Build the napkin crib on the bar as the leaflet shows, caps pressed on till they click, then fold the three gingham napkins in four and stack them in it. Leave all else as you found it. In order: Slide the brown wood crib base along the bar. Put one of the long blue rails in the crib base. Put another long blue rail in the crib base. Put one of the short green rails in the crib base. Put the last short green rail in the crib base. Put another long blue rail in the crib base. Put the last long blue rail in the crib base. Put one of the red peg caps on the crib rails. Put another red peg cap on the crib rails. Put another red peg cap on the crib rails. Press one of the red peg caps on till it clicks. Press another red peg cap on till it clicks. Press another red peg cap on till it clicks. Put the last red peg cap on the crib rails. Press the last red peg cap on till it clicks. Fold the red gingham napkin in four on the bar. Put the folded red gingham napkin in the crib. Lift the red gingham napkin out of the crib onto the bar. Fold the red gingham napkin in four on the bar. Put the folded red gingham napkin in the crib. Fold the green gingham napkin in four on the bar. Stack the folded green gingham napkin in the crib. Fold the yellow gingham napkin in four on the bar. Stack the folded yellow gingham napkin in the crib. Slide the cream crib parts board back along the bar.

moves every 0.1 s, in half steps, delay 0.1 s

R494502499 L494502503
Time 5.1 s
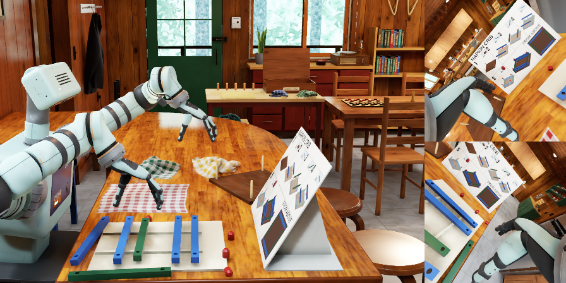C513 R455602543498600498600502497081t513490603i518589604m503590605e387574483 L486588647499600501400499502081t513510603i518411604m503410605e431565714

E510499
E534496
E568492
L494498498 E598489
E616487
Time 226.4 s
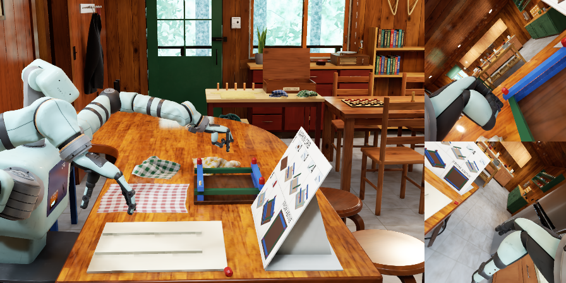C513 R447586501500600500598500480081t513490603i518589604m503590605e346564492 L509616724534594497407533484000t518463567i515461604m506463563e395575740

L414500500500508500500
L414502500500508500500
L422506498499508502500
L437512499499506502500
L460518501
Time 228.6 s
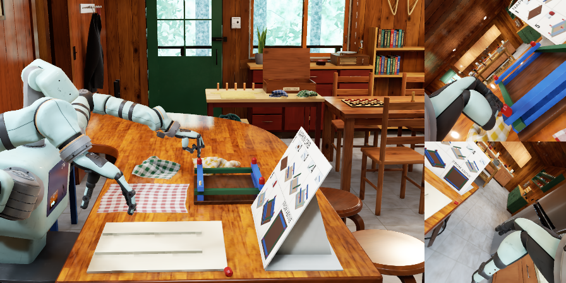C513 R447586501500600500598500480081t513490603i518589604m503590605e346564492 L484622723534594494406533492000t518463567i515460604m506463563e370576743

L496504502
L496506502i500501500
hold
L496508502
L496510502i499500500
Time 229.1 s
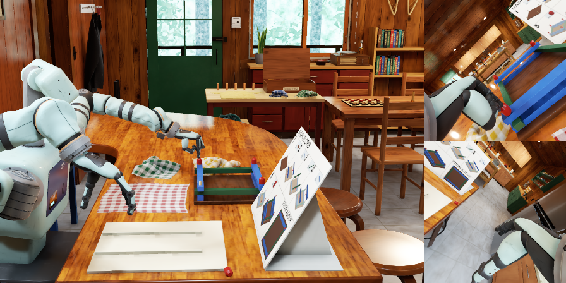C513 R446586501500600500598500480081t513490603i518589604m503590605e346564492 L484622723534594494406533492000t518463567i515460605m506463563e370576743

L496512502
L498514503
L498514503
L498516503
L498518503
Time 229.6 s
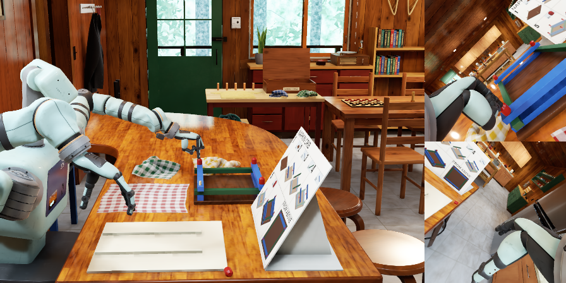C513 R446586501501600500598499480081t513490603i518589604m503590605e346564492 L484622723534594494406534492000t518463567i514459605m506463563e370576743

Li500501500
L499522504
hold
R502502501 L499504502500500500500i500502499
L500504503499500502500
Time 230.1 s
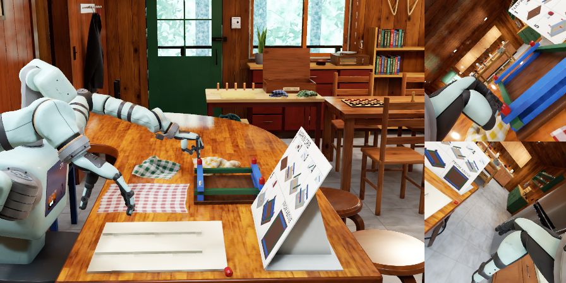C513 R446586500501600500598499480081t513490603i518589604m503590605e347564492 L484623723535594494406534492000t518463567i514458605m506463563e370576743

Li500503499
hold
hold
hold
R493502500 L497486508
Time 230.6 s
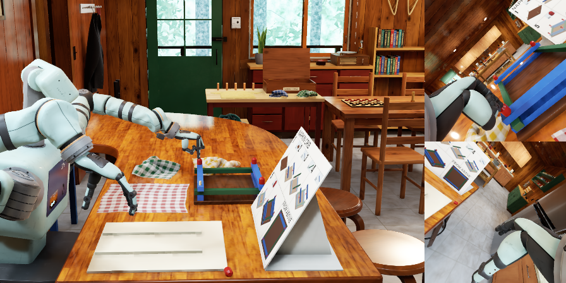C513 R447586501500600500598500480081t513490603i518589604m503590605e347564492 L484622723534594494406534492000t518463567i515461604m506463563e370576743

L498466513
L495456514i500499500
L495458511
L495472506500500500500
Li500500501
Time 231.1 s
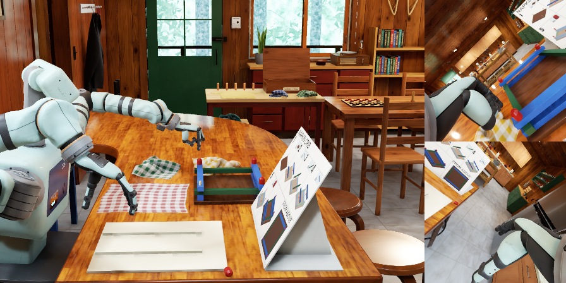C513 R447586501500600500598500480081t513490603i518589604m503590605e347564492 L485614726534594494406534492000t518463567i515461604m506463563e369576743

hold
hold
hold
L494500501i500499500
Ri499500500m500494500
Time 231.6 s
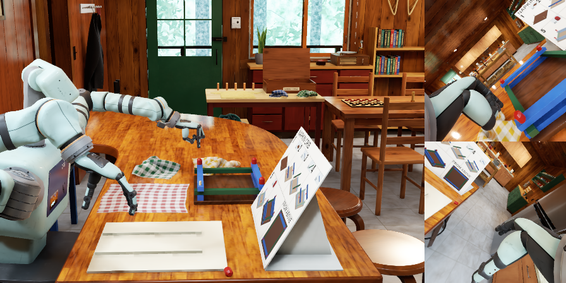C513 R447586501500600500598500480081t513490603i518589604m503590605e347564492 L485613726534594494406533492000t518463567i515461604m506463563e369576743

Ri497500500m500472495
Ri496500500m501453477
Ri496500500m502457463
Rm503475466
hold
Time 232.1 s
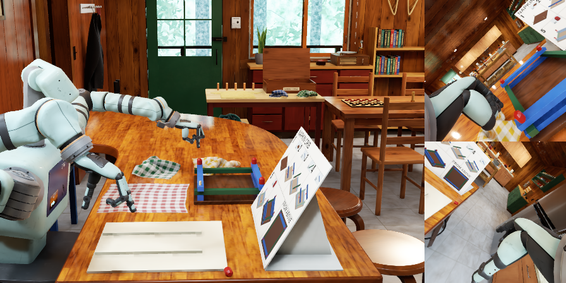C513 R447586501500600500598500480062t513490603i514589604m505540577e347564492 L484613726534594494406533492000t518463567i515462604m506463563e369576743

hold
Rm500500495
R495502496t500502501i500497501
R508510503504496501500t500508501i500492501
R523520509512492501500t500512501i500488501
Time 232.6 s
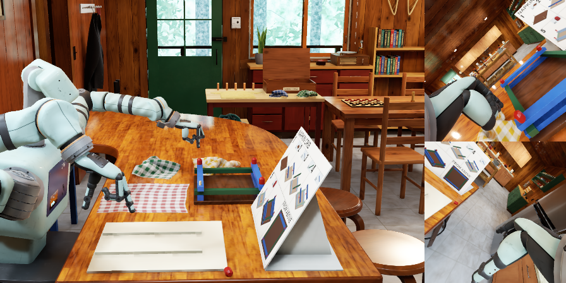C513 R448586501500600500598500481059t513490603i513586605m505537563e347564492 L484613726534594494406533492000t518463567i515462604m506463563e369576743

R537528514519490501500t500512501i500490500
R548536520523488499500i500494499
R552540523526486499500t500506499i500494499
R554538524526486499500t500503498i500490499
R552538523524486500500t500507499i500489500
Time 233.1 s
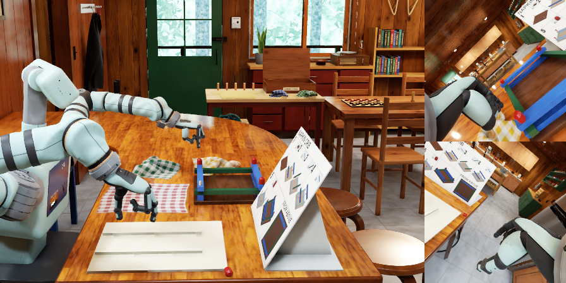C513 R461594508498598521600504492036t513505605i513571606m505537562e359566487 L485613726534594494406533492000t518463567i515462604m506463563e369576743

R552540523524486500500t500510500i500495500
R553538526526486499500t500502500
R552538523527486497500t500506500i500492499m500500499
R552538523527488497500t499500500i500498500m500499500
R552538523526488499500t500504500
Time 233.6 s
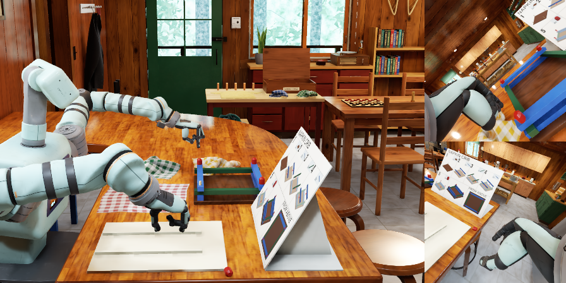C513 R478604516493590544600505506023t513513605i513560605m505537562e377574482 L485613726534594494406533492000t518463567i515462604m506463563e368576743

R554540524526486499500t500505499i500497499
R554540524526486499500t501514497i501487497m500500498
R554538524526488499500t500501500i500499500m500501500
R552538527526490499500t500498501i500505501
R547544531521492498500m500500501
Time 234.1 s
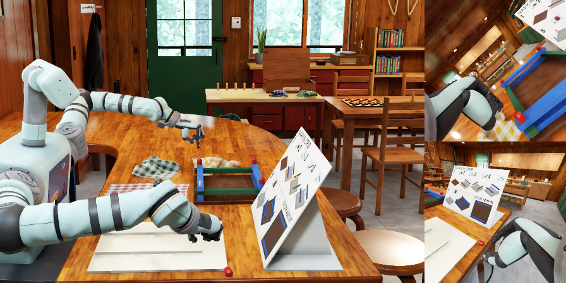C513 R495614524485577563598503520013t513520604i513555604m505537561e397589482 L485613726534594494406533492000t518463567i515462604m506463563e368576743

R540550536515494496500e607586553
R531556542e595580553
R523562544503500500500e582562554
R517554542e573550553
R513544537
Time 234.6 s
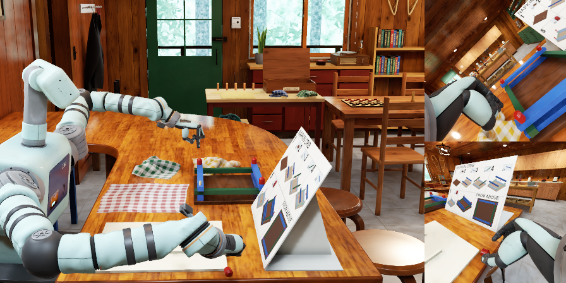C513 R505629535482570569597501525019t513517605i513561605m505536562e411604488 L485613726534594494406533492000t518463567i515462604m506463563e368576743

R507530527
R502520518
R495510511
hold
R491498506
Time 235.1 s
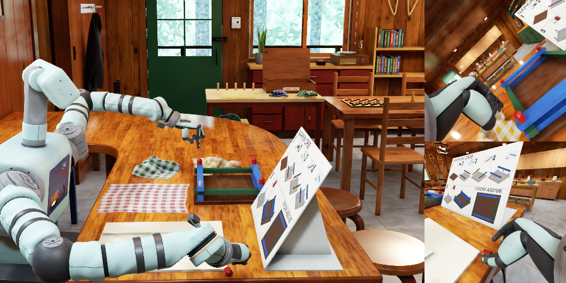C513 R509635540483570569597500523019t513517605i513561605m505536562e415609491 L485613726534594494406533492000t518463567i515462604m506463563e368576743

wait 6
R490498507
hold
R487498508
R486498509
hold
hold
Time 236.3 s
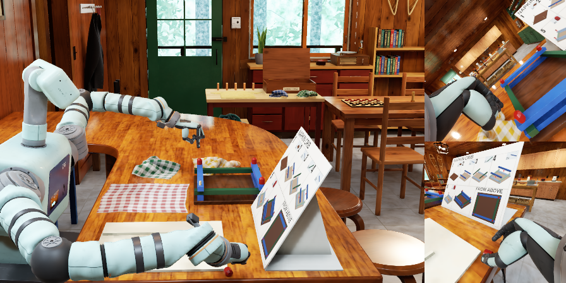C513 R508635540483571569597500523019t513517605i513561605m505536562e414609491 L485613726534594494406533492000t518463567i515462604m506463563e368576743

hold
R491504509
R490510510
R489514512
R491518513
R492520511
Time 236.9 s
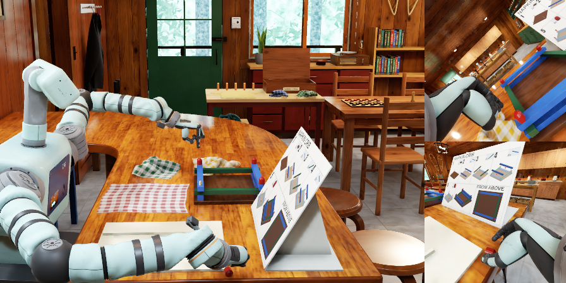C513 R508638542483570569597500524019t513517605i513561605m505536562e414610491 L485613726534594494406533492000t518463567i515462604m506463563e368576743

R491520509
R491516506501498498500
R492510504
hold
R491500506
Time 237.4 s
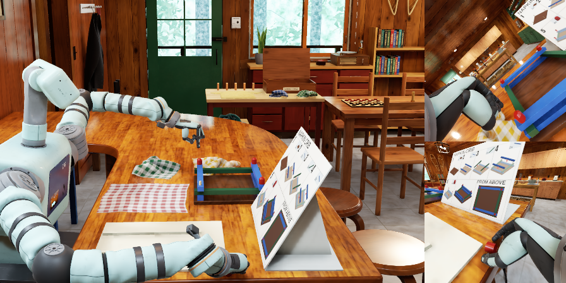C513 R508643542483570569597500524019t513517605i513561605m505536562e415613492 L485613726534594494406533492000t518463567i515462604m506463563e368576743

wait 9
R492498504
hold
hold
Rt500505500i500498500
Rt500507500i500496500
Rt500507500
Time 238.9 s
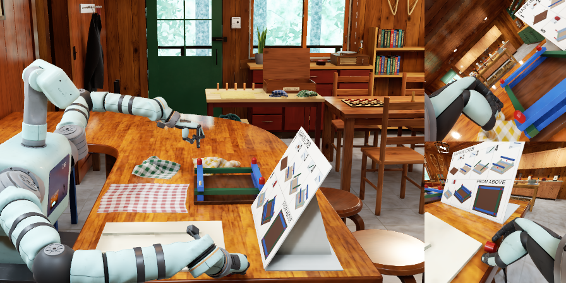C513 R508643542483570569597500524017t513519605i513560605m505536562e415613492 L485613726534594494406533492000t518463567i515462604m506463563e368576743

Rt500506500i500496500
Rt500505500i500496500
Rt500505500i500496500
Rt500505500i500496500
Rt500501500i500499500
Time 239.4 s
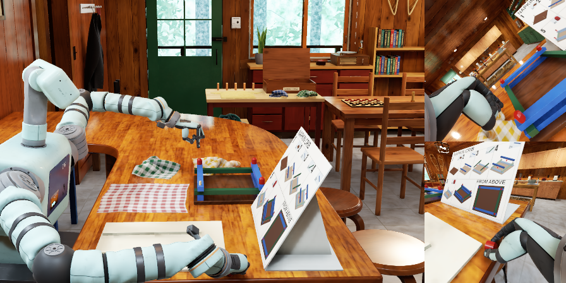C513 R508643542483570569597500524006t513527605i513555605m505536562e415613492 L485613726534594494406533492000t518463567i515462604m506463563e368576743

Rt500505498i500496499
Rt500507497i501493498m500500497
hold
Rt500507498i501492498
Rm500500497
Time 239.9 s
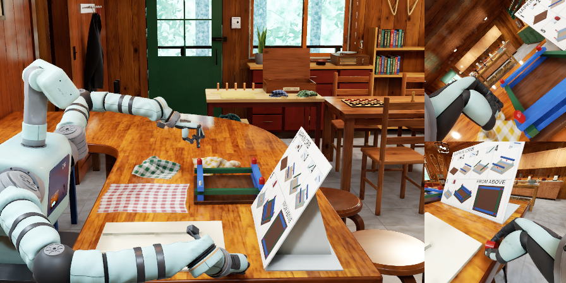C513 R508643542483570569597500524005t513528604i513554605m506536560e415613492 L485613726534594494406533492000t518463567i515462604m506463563e368576743

hold
Rm500500497
R491494506
R490478507
R487456511t501508498m500501498
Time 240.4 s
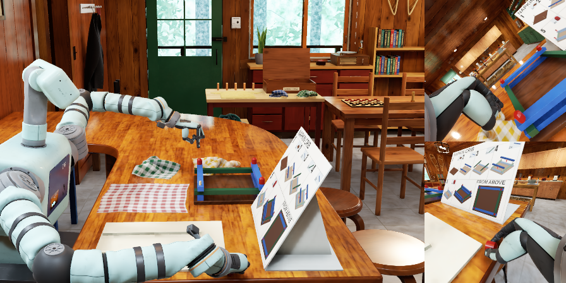C513 R508642542483570569597500524005t513528604i513554605m506536556e415613492 L485613726534594494406533492000t518463567i515462604m506463563e368576743

R484436518500498497500
R481426526497496498500
R479436546489492495500
R476452567483486490500
R475462576478484489500
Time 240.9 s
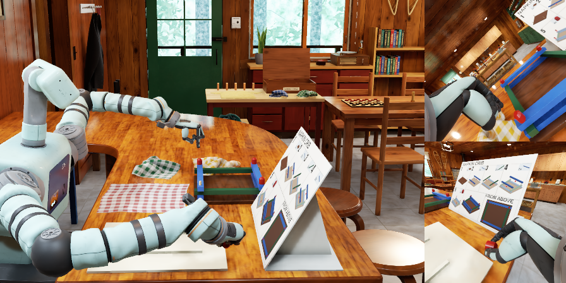C513 R505626550482575564596499528005t513528604i513554605m506537554e415605491 L484613726534594494406533492000t518463567i515462604m506463563e368576743

R475468578478484489500e563480550
R477468577478484489500
R476468574477484488500
R476468574477484488500
R476468574478484489500
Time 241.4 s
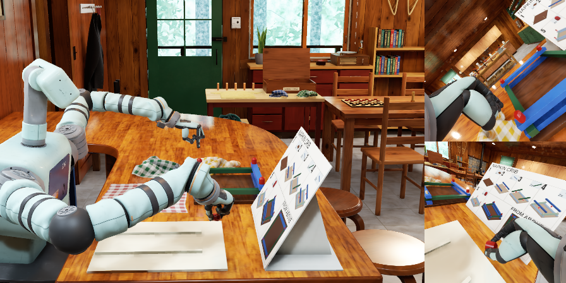C513 R500618571482589542590498543005t513528604i513554605m506537554e422595496 L485613726534594494406533492000t518463567i515462604m506463563e368576743

R476470574478484489500
R476472574478484489500
R477478572479484488500
R480484569482482484500
R480492565484482481500
